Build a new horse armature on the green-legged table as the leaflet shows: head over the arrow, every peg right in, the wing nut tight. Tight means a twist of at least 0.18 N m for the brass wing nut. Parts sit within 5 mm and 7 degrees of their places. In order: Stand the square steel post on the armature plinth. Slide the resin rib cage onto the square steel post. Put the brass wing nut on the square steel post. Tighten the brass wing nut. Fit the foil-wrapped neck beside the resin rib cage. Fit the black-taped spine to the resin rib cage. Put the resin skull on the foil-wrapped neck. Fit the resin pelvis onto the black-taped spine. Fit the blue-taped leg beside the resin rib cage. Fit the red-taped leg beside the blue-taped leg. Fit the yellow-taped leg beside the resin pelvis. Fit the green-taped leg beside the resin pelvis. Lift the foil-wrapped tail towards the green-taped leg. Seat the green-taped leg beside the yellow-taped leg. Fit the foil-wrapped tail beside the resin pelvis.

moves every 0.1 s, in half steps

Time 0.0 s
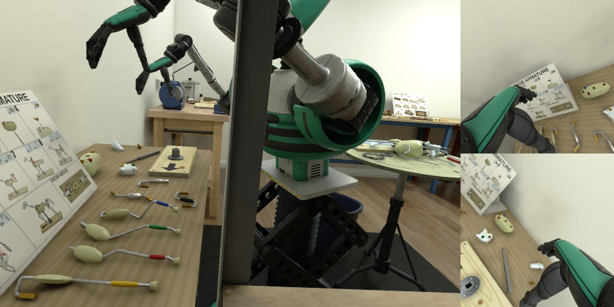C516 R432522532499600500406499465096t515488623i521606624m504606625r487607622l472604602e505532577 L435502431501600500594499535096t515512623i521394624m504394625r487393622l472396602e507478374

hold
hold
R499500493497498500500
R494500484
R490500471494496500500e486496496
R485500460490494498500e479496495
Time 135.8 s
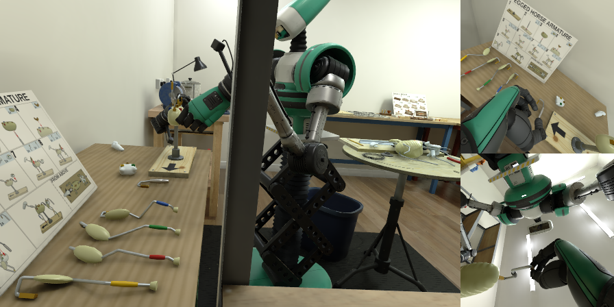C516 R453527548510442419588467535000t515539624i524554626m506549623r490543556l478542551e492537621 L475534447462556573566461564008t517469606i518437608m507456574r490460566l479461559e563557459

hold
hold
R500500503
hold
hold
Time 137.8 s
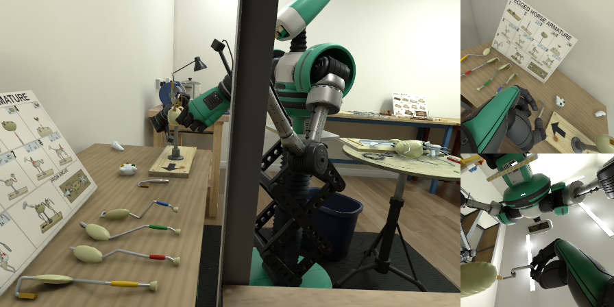C516 R453526547511443419587466536000t515539624i524554626m506549623r490543556l478542551e492537622 L475534447462556573566461564008t517469606i518437608m507456574r490460566l479461559e563557459

R500508503507498499500
R500510503508498500500
R501510504510498499500
R503510506510498499500
R501510507508500500500
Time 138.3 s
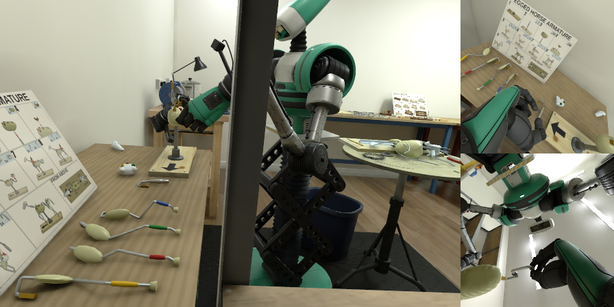C516 R452528547512449415586463535000t515540624i524554626m506549623r490543556l478542551e491536622 L475534447462556573566461564008t517469606i518437608m507456574r490460566l479461559e563557459

R503510506507500502500
R501506504506500500500
hold
hold
R503502503
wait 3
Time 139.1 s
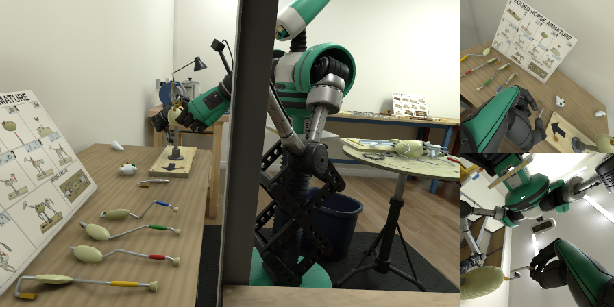C516 R452530548512452413586462533000t515540624i524554626m506549623r490543556l478542551e491536624 L475534447462556573566461564008t517469606i518437608m507456574r490460566l479461559e563557459

R501504504503500500500
R501506504507500499500
R501508504510500499500
R503508503510500499500
R503508503510500499500
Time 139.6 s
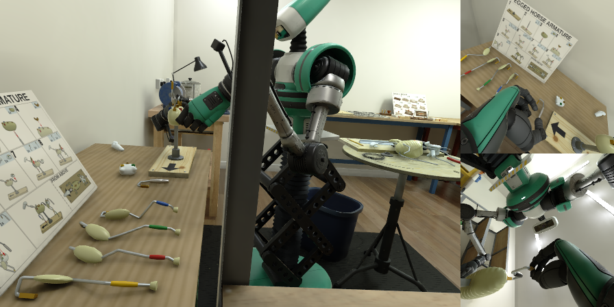C516 R452531548512458410586459530000t515540624i524554626m506549623r490543556l478542551e492535625 L475534447462556573566461564008t517469606i518437608m507456574r490460566l479461559e563557459

R503508503508500500500
R501508504510500502500
R500508503510500502500
R501508504510500499500
R503506503507500499500
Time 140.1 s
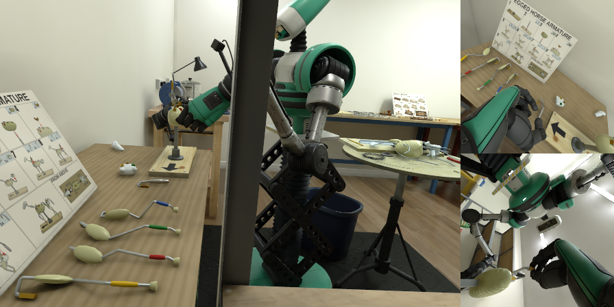C516 R452533548512466407586456526000t515540624i524554626m506549623r490543556l478542551e492534627 L475534447462556573566461564008t517469606i518437608m507456574r490460566l479461559e563557459

R503506503506500500500
hold
hold
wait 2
R501502504503500500500
R501504504506500500500
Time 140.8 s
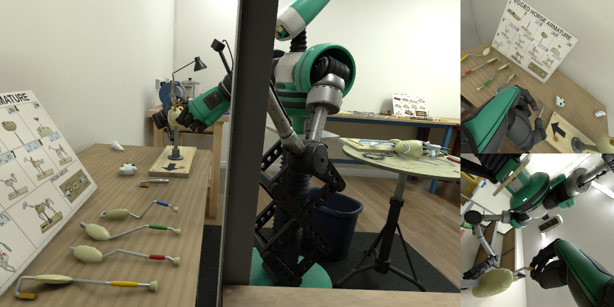C516 R452534548512468406586456525000t515540624i524554626m506549623r490543556l478542551e492533628 L475534447462556573566461564008t517469606i518437608m507456574r490460566l479461559e563557459

R501506501507500502500
R501508501508500500500
R501508501508500500500
R503508503507500499500
R503506503506500500500
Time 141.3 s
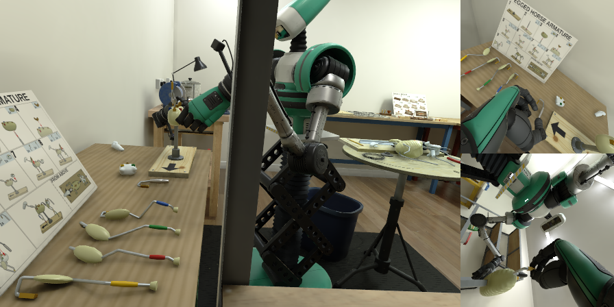C516 R452535547512475404586455522000t515540624i524554626m506549622r490543556l478542551e492532629 L475534447462556573566461564008t517469606i518437608m507456574r490460566l479461559e563557459

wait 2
Rt503507497i498491496
Rt501503499i499497499
Rt500499500i500501500m500501500
Rt500499500i500502500m500502500
Rt500498500i500502500m500503500
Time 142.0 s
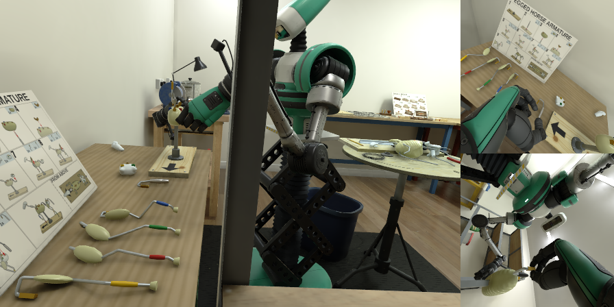C516 R452536547512476404586455522000t515538624i524556626m506550622r490543556l478542551e492532630 L475534447462556573566461564008t517469606i518437608m507456574r490460566l479461559e563557459

Rt500498500i500502500m500503500
Rt500495500i500506500m500506501r500500501l500500501
Rt500490500i500510499m500512502r500500503l500499504
Rt500492500m500512502r500499503l500499503
Rm500509502r500498506l501498505
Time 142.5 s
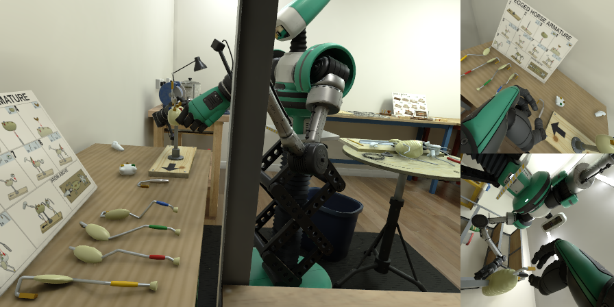C516 R452536547512476404586455522020t515529624i524565625m506563624r490542559l478541554e492532630 L475534447462556573566461564008t517469606i518437608m507456574r490460566l479461559e563557459

Rr500499504l500499503
Rm500502501r500500504l500500503
Rr500500502l500500502
Rr500500502
Rr500500502l501500501
Rr500500502l501500501
hold
Rr500499501
Rl500499501
R500502506
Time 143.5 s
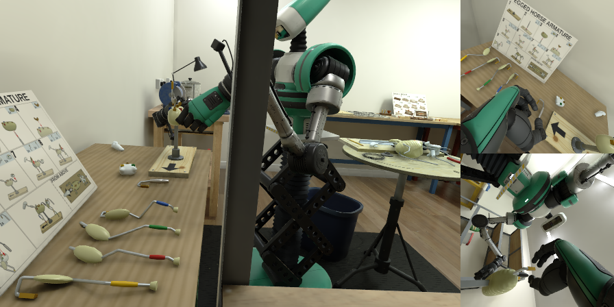C516 R452536547512476404586455522023t515528624i524566625m506566625r490541566l479539559e492532630 L475534447462556573566461564008t517469606i518437608m507456574r490460566l479461559e563557459

R501504510
R500506521
R498510534t500497500i500502500m500503500
R492512542500504497500t500491500i500508500m500509500
R489512542502508496500t500491500i500509500m500509500
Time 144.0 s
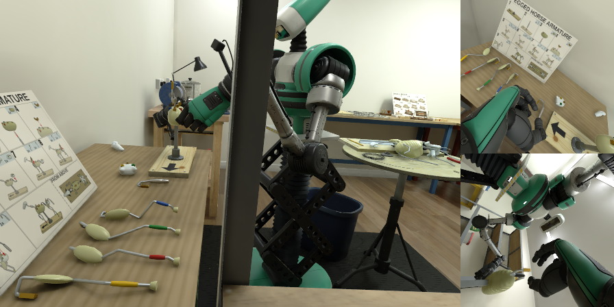C516 R451538554510476403586453520033t515523624i524571625m506571625r490540566l479539560e493532631 L475534447462556573566461564008t517469606i518437608m507456574r490460566l479461559e563557459

R485512532502516493500
R480512520501524489500
R477510504502530485500
R476508497502534485500
R475506493502536485500
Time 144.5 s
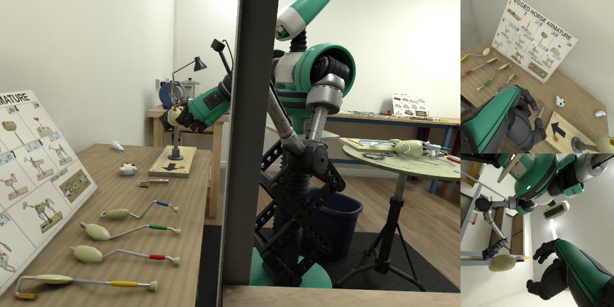C516 R444540556484478404583444499042t515519624i524576625m506575625r490540566l479539560e497533638 L475534447462556573566461564008t517469606i518437608m507456574r490460566l479461559e563557459

R475506493502536485500e518496527
R474504491504536483500
R474504491504536483500
R475504490501536483500
R474504491501536483500
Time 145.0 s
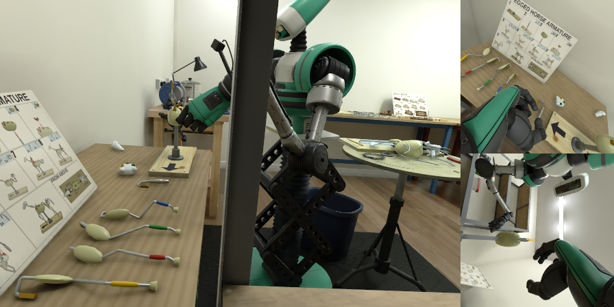C516 R436541554453485413569433474042t515519624i524576625m506575625r490540566l479539560e503532646 L475534447462556573566461564008t517469606i518437608m507456574r490460566l479461559e563557459

R472506490504536483500
R471506491505534482500
R469506493505532479500
R465506494506530476500
R462506494507526475500
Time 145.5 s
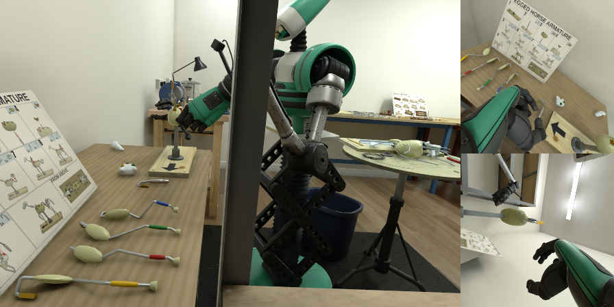C516 R426542552429500429546424454042t515519624i524576625m506575625r490540566l479539560e508532650 L475534447462556573566461564008t517469606i518437608m507456574r490460566l479461559e563557459

R461506495510524472500
R458504495509524471500
R458506495509526471500
R458506495509524471500
R458506495510524469500
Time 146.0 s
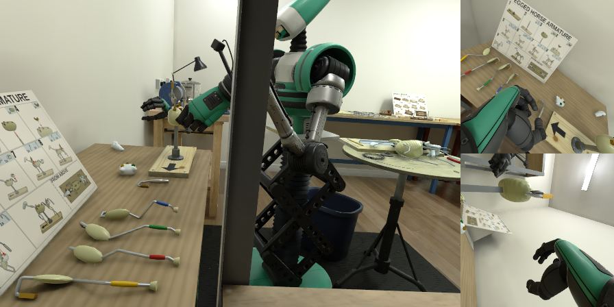C516 R415545550420525446515420442042t515519624i524576625m506575625r490540566l479539560e509533650 L475534447462556573566461564008t517469606i518437608m507456574r490460566l479461559e563557459

R455506495509524471500
R456506493509524471500
R456506493510524469500
R461508495510522469500
R468516497512518468500
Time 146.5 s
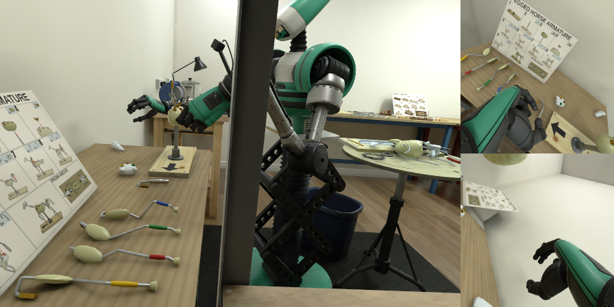C516 R405547549420548463485425436042t515519624i524576625m506575625r490540566l479539560e510544641 L475534447462556573566461564008t517469606i518437608m507456574r490460566l479461559e563557459

R472522498513514467500e501560411
R475528499513510467500e487536420
R477530499513506467500e475516433
R480534499513506464500e466500444
R482534498515506463500e460492450
